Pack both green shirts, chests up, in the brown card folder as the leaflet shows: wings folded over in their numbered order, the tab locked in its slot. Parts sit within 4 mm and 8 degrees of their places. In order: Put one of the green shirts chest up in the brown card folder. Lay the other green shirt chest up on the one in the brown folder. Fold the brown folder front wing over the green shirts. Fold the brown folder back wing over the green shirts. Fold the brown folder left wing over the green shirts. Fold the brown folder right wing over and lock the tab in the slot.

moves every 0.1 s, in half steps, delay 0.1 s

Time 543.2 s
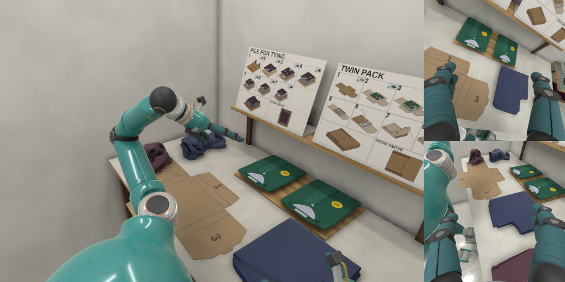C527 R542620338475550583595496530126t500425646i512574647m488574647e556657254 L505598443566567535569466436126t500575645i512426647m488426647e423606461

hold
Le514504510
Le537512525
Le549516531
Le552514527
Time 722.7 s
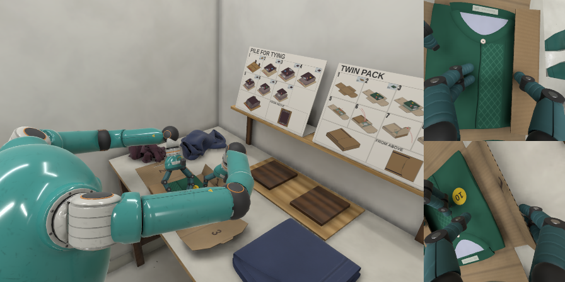C527 R504675481471590532596528510084t500449646i512549647m488552647e512617389 L465677478515588454415488448069t500544644i512457646m488457646e381635510

R482486489m500495500
R482486489
R488490492m500493500
Rm500491500 Lt500499500
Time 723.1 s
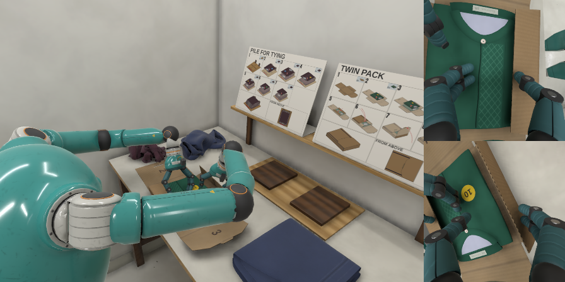C527 R500672479470590533595528510086t500449646i512549647m488555647e513616386 L465677478515588454415488449069t500544645i512457646m488457646e381635510

Rm500491500
Rm500490500 Lm500497501
hold
Rm500490501 Lt500499499m500497500
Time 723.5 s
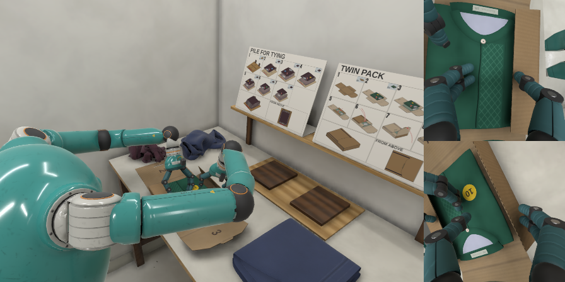C527 R500671478470590533595528510085t500449646i512549647m488553646e514616386 L465677478515588454415488449069t500544645i512457646m488457646e381635510

hold
Rm500490501
Lm500497501
hold
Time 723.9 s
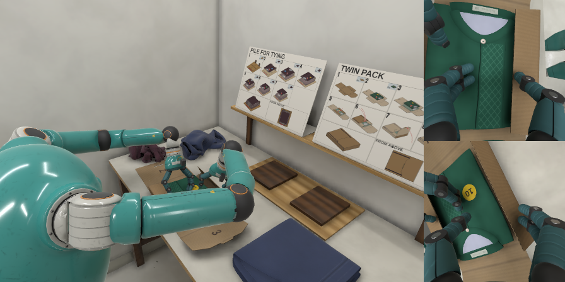C527 R500671478470590533595528510083t500449646i512549647m488550647e514616386 L465677478515588454415488449070t500544644i512457646m488457645e381635510

Rm500492500
hold
R506508508498502499500
R518518518498506499500m500493500
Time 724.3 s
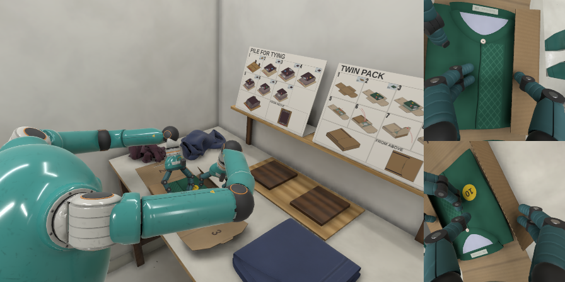C527 R500671478471590532596528510083t500449646i512549647m488549647e514616386 L465677478515588454415488449069t500544644i512457646m488457645e381635510

R522526519498506499500 Lt500499501
R521532514m500496500
R512530508m500498500
R503524503m500499500
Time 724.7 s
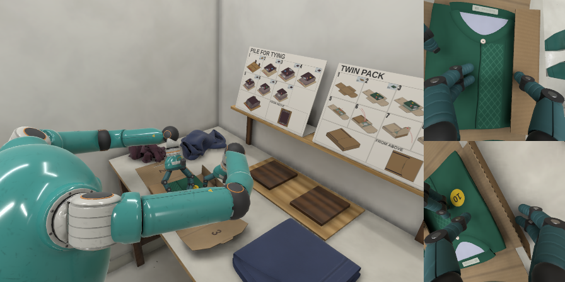C527 R505677482472590532596527507081t500449646i512549647m488545647e512618390 L465677478515588454415487449069t500543644i512457646m488457645e381635510

R496516499m500500501
R489510495m500501500 Lm500497502
R487506494499500502500
R489506495m500499500
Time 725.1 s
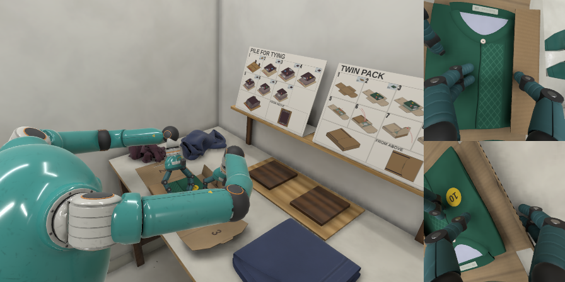C527 R504679481472590533596527507083t500449646i512549647m488549647e511619389 L465677478515588454415487449069t500543644i512457646m488457645e382635510

R493506494
Rm500495501 Lm500496501
R497506497
Rm500493501
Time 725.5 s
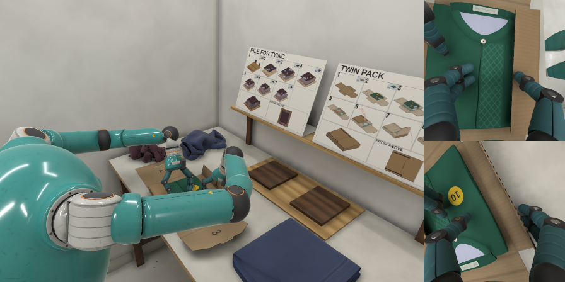C527 R503679481472590533596527508085t500449646i512549647m488554646e512619389 L465677478515588454415488449069t500544645i512457646m488457646e381635510

Rm500492501
Rm500491501 Lt500499499
R497504497m500490501
R495504496
R493498496m500489501
